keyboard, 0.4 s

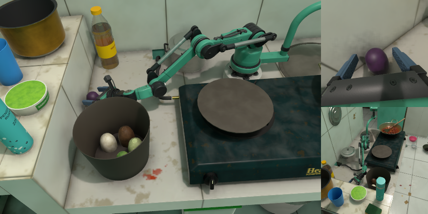R -289 655 635, -85 34 40, 46 12 88, 76. Camera 1309, -4 76 65, 100 6 0

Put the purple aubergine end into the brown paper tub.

> x7
